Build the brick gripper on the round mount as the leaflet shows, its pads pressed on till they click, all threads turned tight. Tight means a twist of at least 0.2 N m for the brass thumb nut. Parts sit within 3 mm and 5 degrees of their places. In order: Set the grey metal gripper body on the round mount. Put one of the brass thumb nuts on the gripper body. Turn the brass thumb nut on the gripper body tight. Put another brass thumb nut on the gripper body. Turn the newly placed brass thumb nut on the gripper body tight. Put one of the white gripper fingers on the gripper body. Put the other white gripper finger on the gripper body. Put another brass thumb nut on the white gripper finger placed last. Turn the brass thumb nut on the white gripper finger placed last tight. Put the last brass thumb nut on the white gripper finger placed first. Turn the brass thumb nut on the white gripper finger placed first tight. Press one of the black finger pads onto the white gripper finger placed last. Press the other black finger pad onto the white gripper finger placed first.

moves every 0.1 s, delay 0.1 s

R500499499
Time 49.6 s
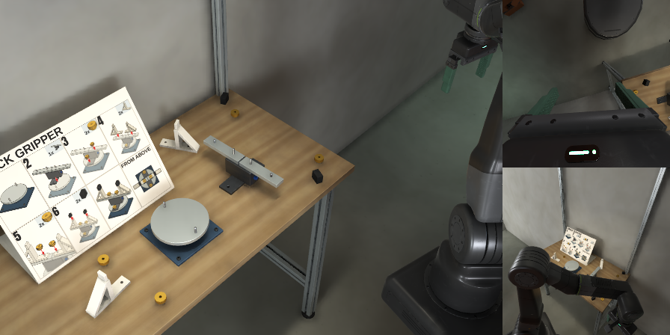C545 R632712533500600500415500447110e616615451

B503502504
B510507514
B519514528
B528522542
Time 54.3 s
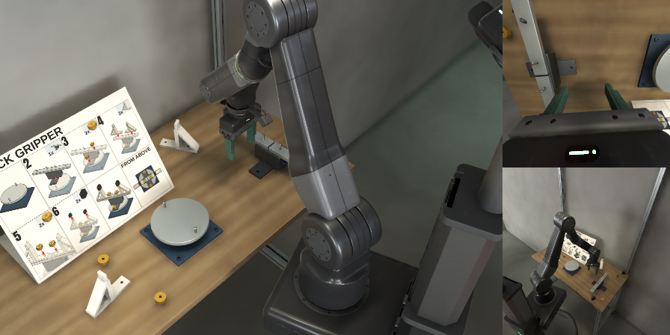C545 R496758522500600500436500423070e514626468

R532496522
R536499525500501500500
R535502524501502500500
R526505518
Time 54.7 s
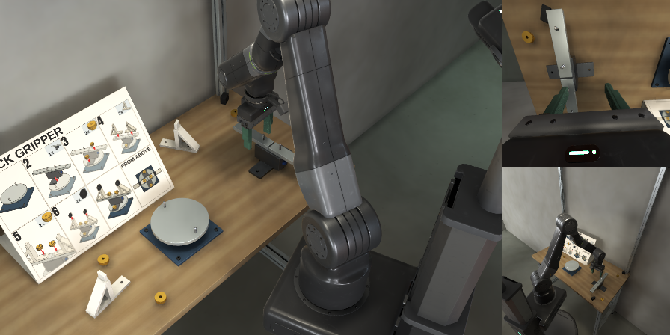C545 R508756530500600499435500424070e520626472

R516506510
R507504504
hold
hold
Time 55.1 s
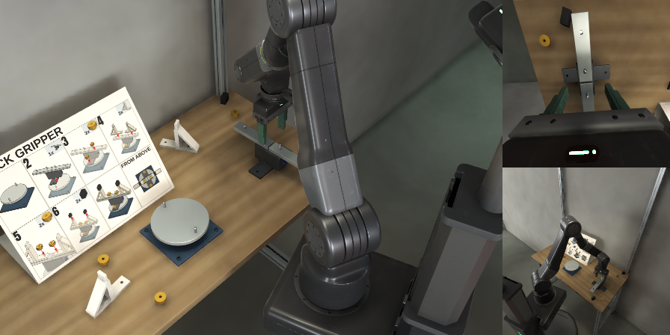C545 R516758536500600500434500425070e523628477

hold
R501502499
R501506499
R500513499499500500500
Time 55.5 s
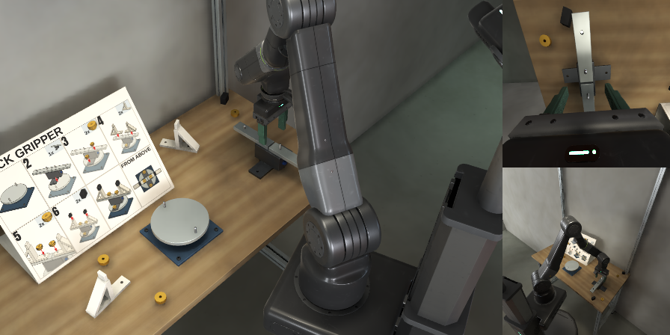C545 R516759536500600500434500425070e523628477

R500519499
R500525499
R500529499
R500527499
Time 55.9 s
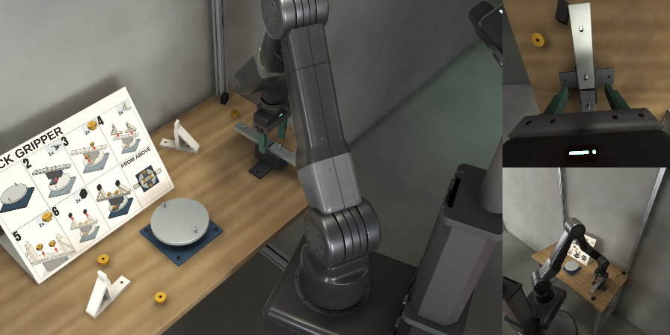C545 R516769536500600499434499425070e521633483

R500522498
R501515498
R500508499501500500500
R500503499
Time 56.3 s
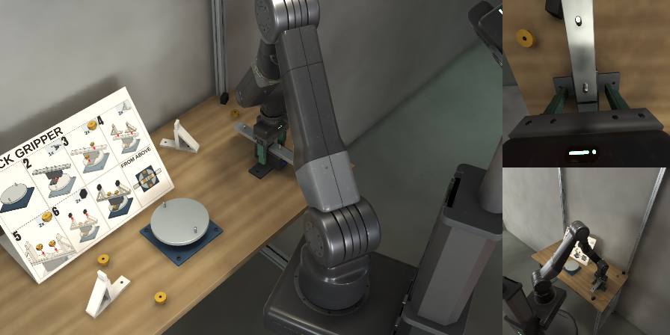C545 R516777536500600499434500425070e518638490

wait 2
R501499499500500500460
R501499499500500500460
R500499499500500500460
hold
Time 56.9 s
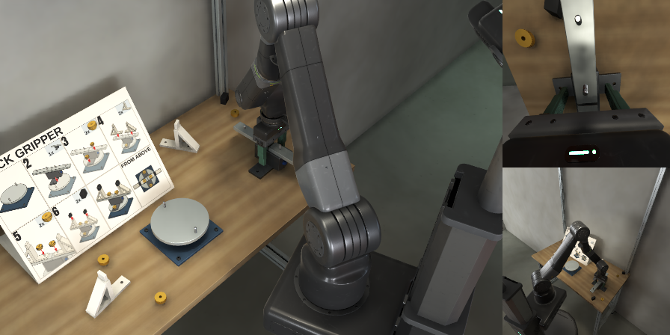C545 R516778536500600500434500425059e518639490

R500499499500500500460
R501499499500500500490
R500499499500500500490
R500499499500500500490
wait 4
R496494494500497500500
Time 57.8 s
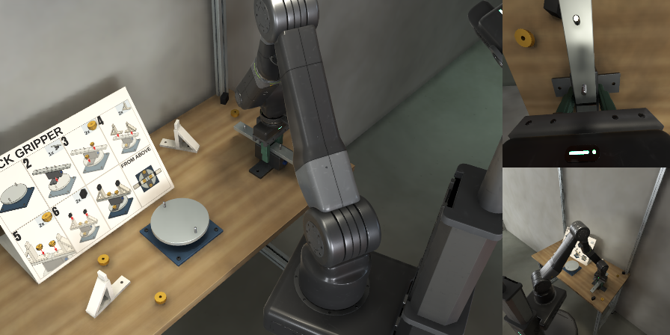C545 R516778536500600500434500425039e518639490

R490488487500492500500
R480476477500485500500
R471464468500478501500
R464457459500473501500
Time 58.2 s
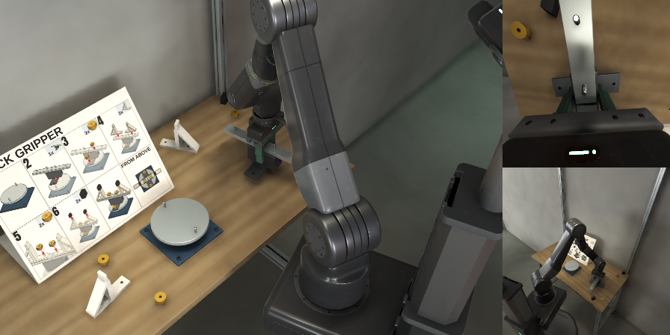C545 R510772529501600499447500415039e516635484

R460456454500470500500
R458461452500468500500
R457470452500468501500
R457481453500468501500
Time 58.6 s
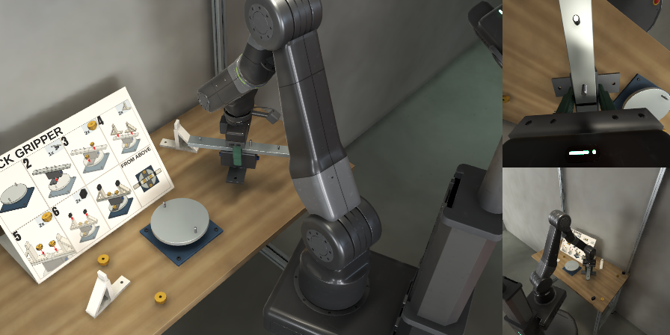C545 R492755510501600500491500400039e515623462

R457490453500468500500
R458495452499468500500
R458497453499468500500
R460499455500469501500
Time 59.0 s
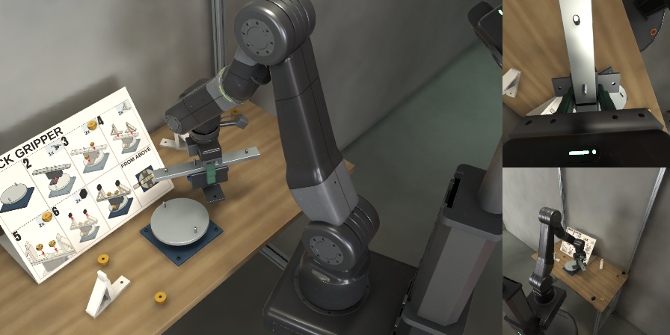C545 R473752490501600500538500407039e511620448

R463503459500472501500
R472509469499479501500
R481514479499486500500
R491513489500493500500
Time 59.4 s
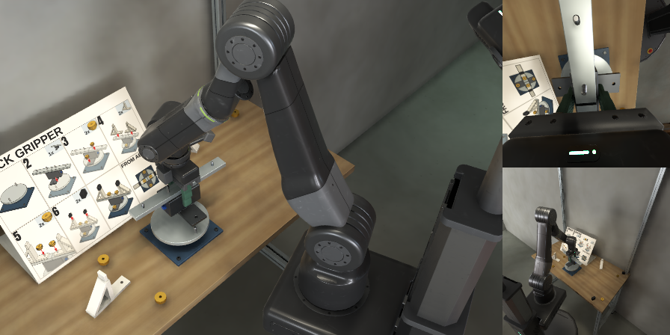C545 R459755474500600500569500427039e504621441

R497509496500497501500
hold
R501499500
hold
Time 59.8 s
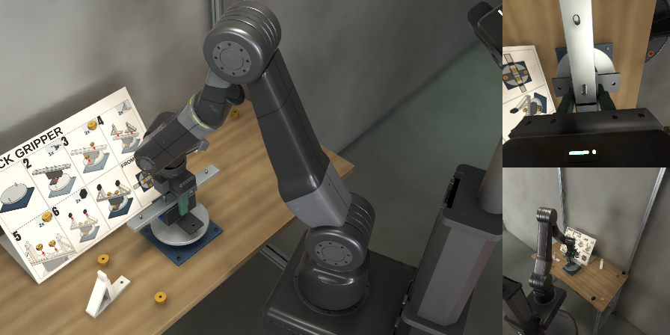C545 R457759473500600500572500431039e499624441

hold
hold
hold
hold
hold
hold
R501498500
hold
hold
R501497500
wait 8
R503498501
R504499503
R503501502
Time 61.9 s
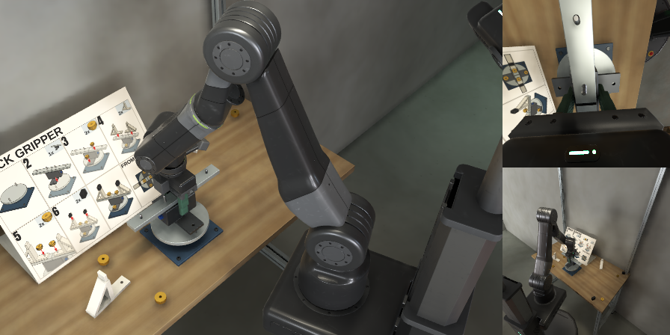C545 R458759473500600500572500431039e499624441

R502504500
R501507499
R501510500
R501508500
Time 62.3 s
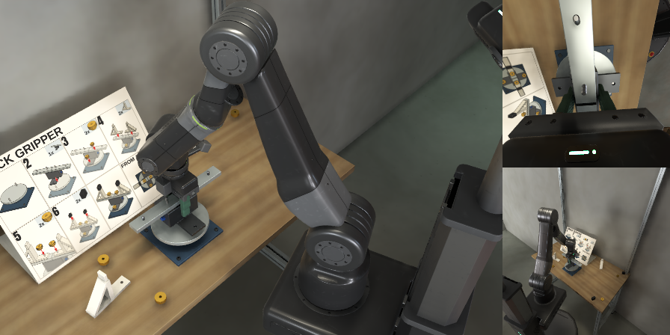C545 R458762474500600500572500431039e497625442

R501504499
R501501499
hold
R501498500500500500500
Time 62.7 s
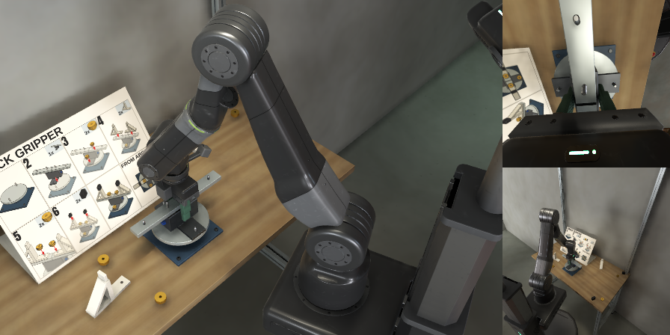C545 R458765474500600500572500431039e494627443

hold
R501500500500500500513
hold
hold
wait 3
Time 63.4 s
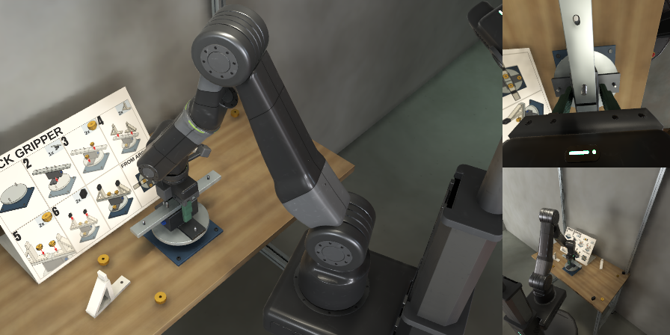C545 R458766474500600500572500431052e494627443

hold
R501495499
R501488499
R501478500
R502470499
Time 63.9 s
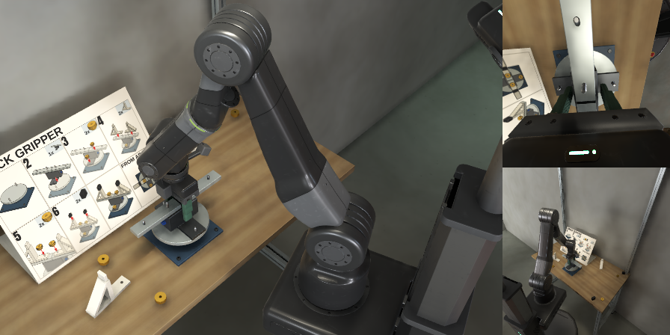C545 R458763474500600500572500431052e495626442

R506468496500499500500
R512472491500497500495
R522481480500492500500
R529491469500487500500
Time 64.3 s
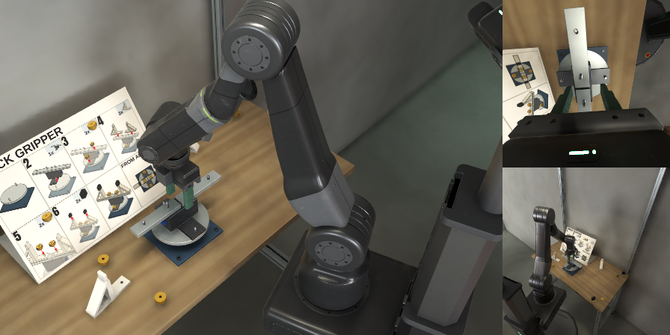C545 R460752472500600500573500431052e507619438

R524502459500483500500
R512512453500480499500
R494522453499478499500
R479531455499477500500
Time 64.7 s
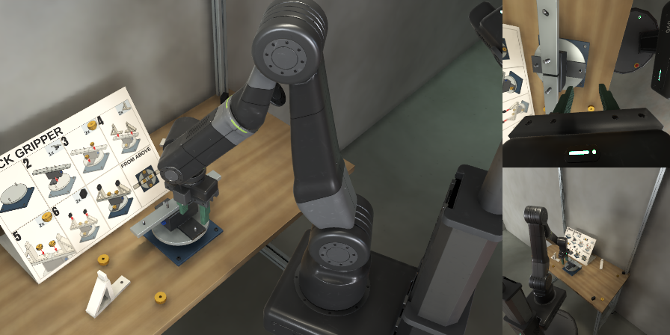C545 R470751455500600501588500452047e515616430

R468537457499477500500
R465538457499478500500
R470536461499480500500
R477531466499483501500
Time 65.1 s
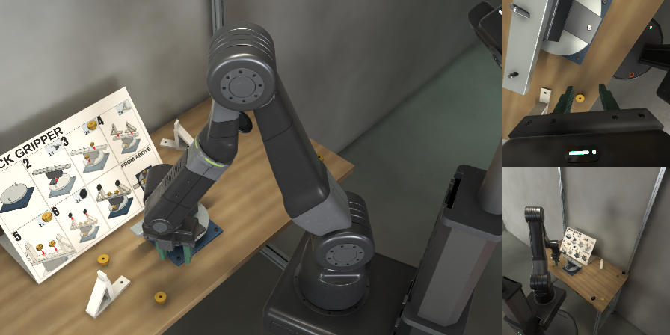C545 R458766436501600500599499484047e495624422

R486522475499488501500
R494513485500492501500
R498506494
hold
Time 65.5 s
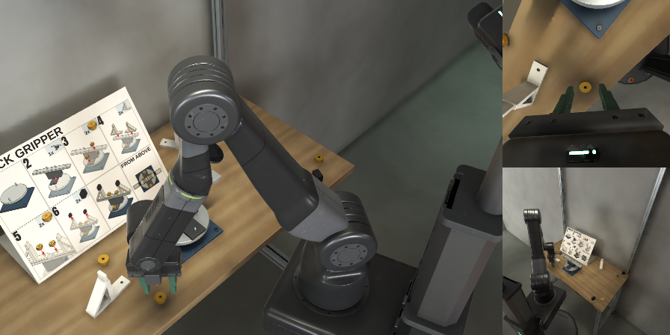C545 R451776425501600500600499504047e484631414

hold
R501499500
R501500500
R501502500
R500506499
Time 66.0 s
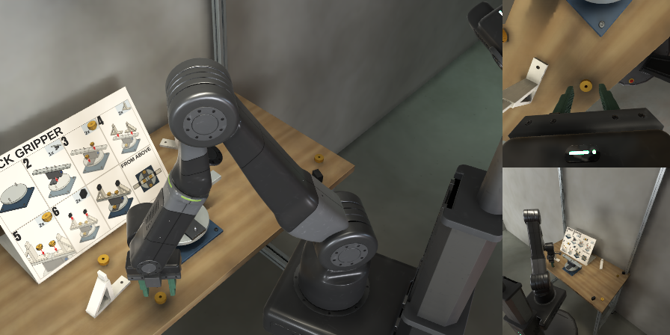C545 R451776424500600500600500504047e483632413

R500510499
R500513500
R500511501
R501507501
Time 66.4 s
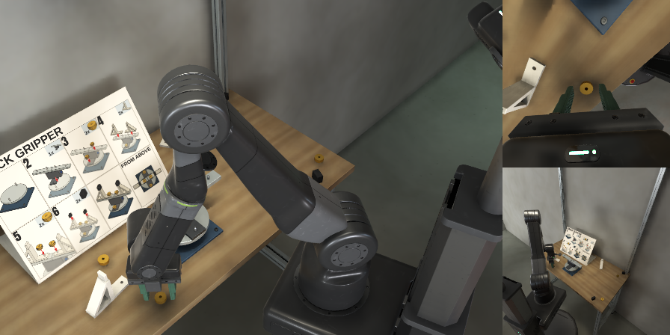C545 R451781424500600500600500504047e480635413

R501503500
hold
hold
R501499501499499500460
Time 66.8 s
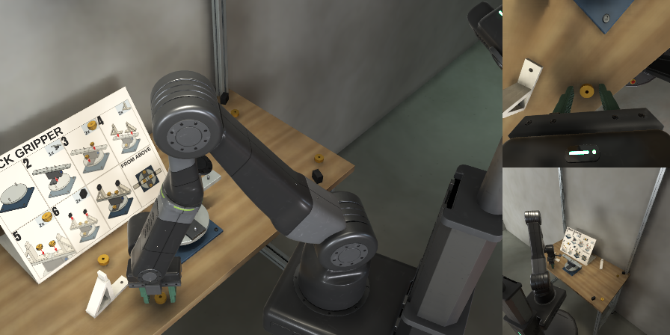C545 R450783424500600500600500504047e478636412

R501499501499500500460
R501499500500500500460
hold
R501500500500500500460
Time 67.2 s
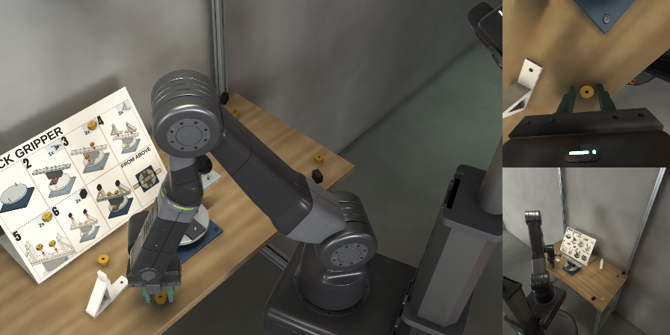C545 R450783424500600500600500505029e478636413

hold
hold
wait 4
R508495505500496500500
R516489511500490500500
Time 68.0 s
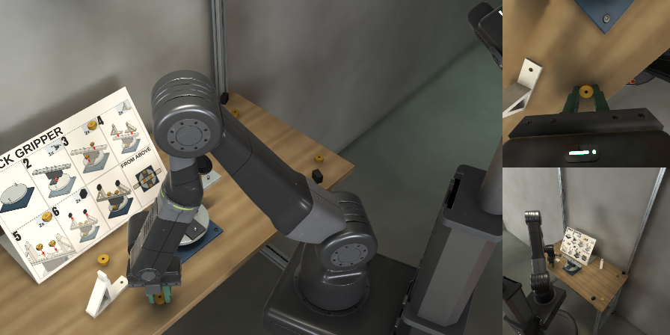C545 R450783424500600500600500505024e478636412

R525478521500481501500
R532469531500473500500
R534463542500466500500
R530463550500462500500
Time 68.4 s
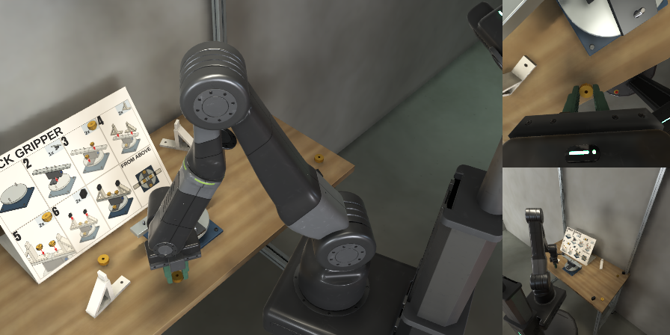C545 R460774433500600499595500532024e488628419

R520470554501462500500
R510480553501465500500
R502493544501473499500
R498503532501482499500
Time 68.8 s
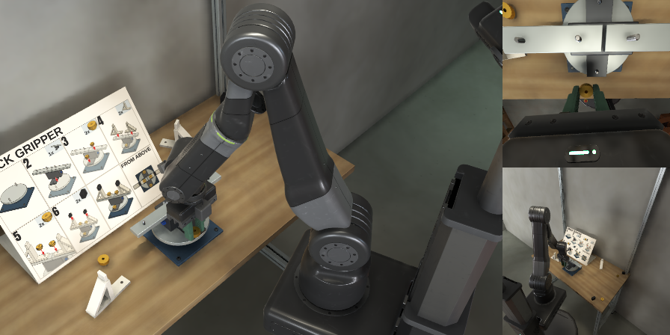C545 R469761457500600499560501580024e504620432

R498508517501490500500
R499508506
hold
hold
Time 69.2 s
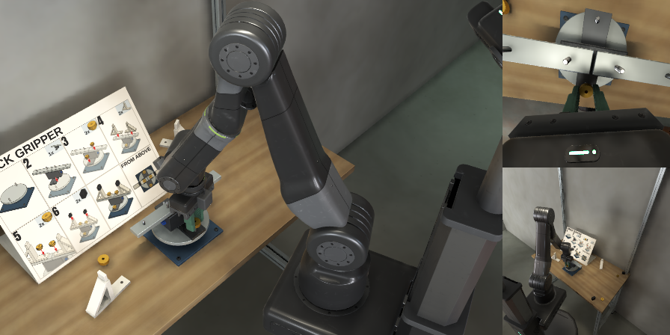C545 R469764463500600500549500587024e501622437

hold
R501500499
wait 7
R501500500
R501502500
R501504500
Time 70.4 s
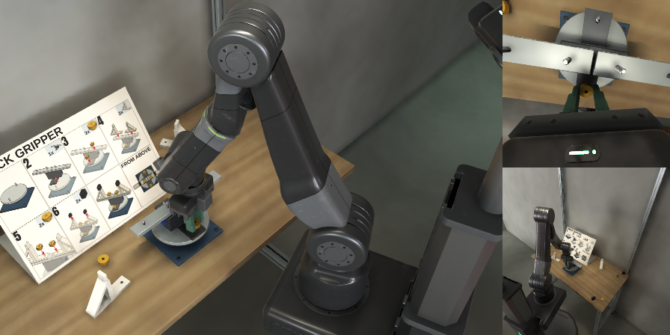C545 R469764463500600500550500587024e500622437

R500506500
R500506500
R501506500
R501503500
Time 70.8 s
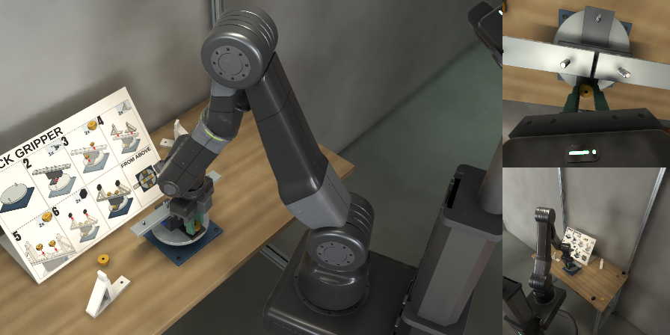C545 R468767463500600500550500587024e497624438

hold
hold
R501502500500525500500
R501502500500550500500
R501502500500559500500
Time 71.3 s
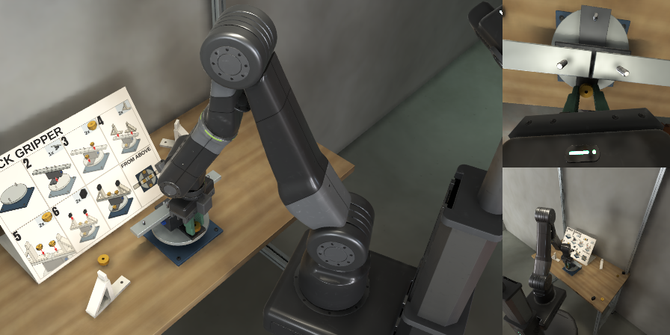C545 R468767463500600500562500579024e497624438

R501502500500559500500
R500502500500560500500
R500502500500560500500
R500502500500560500500
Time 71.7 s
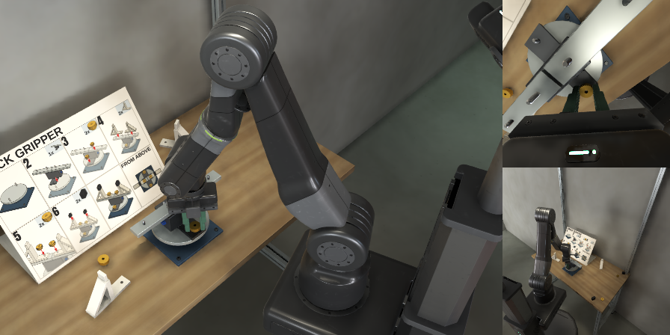C545 R468767463500600500600500502024e497624438

R500502500500560500500
R500502500500560500500
R500502500500560500500
R500501500500560500500
